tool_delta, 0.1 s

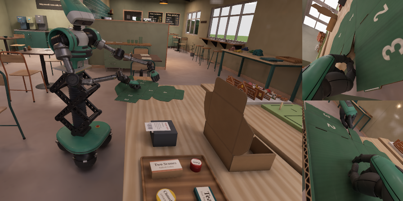R -109 522 1408, 20 97 17, 76 -26 60, 0, tips 33 78 94, 28 110 121, 5 40 64, -10 38 58, -22 37 55. L 79 534 1690, 40 91 -14, -12 20 97, 0, tips 33 -78 95, 27 -106 123, 6 -40 64, -10 -37 59, -22 -37 55. Base. Camera 1315, 2 39 92, 100 -5 0

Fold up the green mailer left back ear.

R500493512506500500500t500500500i499483505m500500500r500500500l500500500 L496486484500500500500i502496498m500500501r500500500l500500500
